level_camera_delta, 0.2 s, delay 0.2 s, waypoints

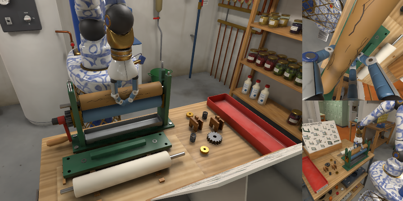R -80 362 555, 0 100 0, 38 0 -92, 26, tips 0 -51 146, 5 3 146, -5 3 146. Base. Camera 519, 1 54 84, 100 -2 0

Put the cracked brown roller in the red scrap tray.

R500495500501501500519t500541487i461477454m540477455 B500500500
